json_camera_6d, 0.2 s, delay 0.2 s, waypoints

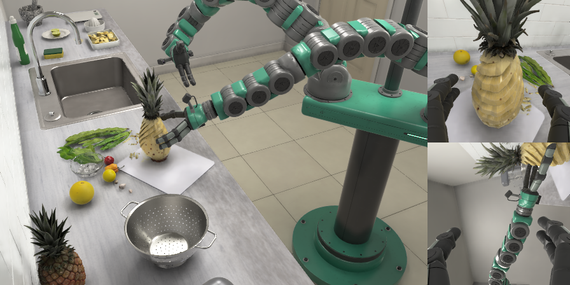R -94 -261 1398, 23 43 -87, 17 86 47, 118, tips 0 -68 146, 12 67 147, -12 67 147. L -163 -38 1289, -92 37 8, -16 -57 81, 122, tips 0 70 145, 12 -69 147, -12 -69 147. Camera 1645, -1 -81 -58
{"right": {"position": [-0.094, -0.261, 1.398], "rotation": [-0.956, 0.263, -0.128, 0.174, 0.864, 0.472], "gripper": 0.118, "thumb": [0.000, -0.068, 0.146], "index": [0.012, 0.067, 0.147], "middle": [-0.012, 0.067, 0.147]}, "left": {"position": [-0.163, -0.038, 1.289], "rotation": [-0.345, -0.733, -0.586, -0.162, -0.569, 0.806], "gripper": 0.122, "thumb": [0.000, 0.070, 0.145], "index": [0.012, -0.069, 0.147], "middle": [-0.012, -0.069, 0.147]}}

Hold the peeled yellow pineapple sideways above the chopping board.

{"right": {"position": [-0.094, -0.261, 1.398], "rotation": [-0.958, 0.255, -0.129, 0.166, 0.864, 0.475], "gripper": 0.118, "thumb": [0.000, -0.068, 0.145], "index": [0.012, 0.068, 0.147], "middle": [-0.012, 0.068, 0.147]}, "left": {"position": [-0.175, -0.032, 1.291], "rotation": [-0.345, -0.733, -0.587, -0.162, -0.569, 0.806], "gripper": 0.098, "thumb": [0.000, 0.057, 0.145], "index": [0.012, -0.057, 0.147], "middle": [-0.012, -0.057, 0.147]}}
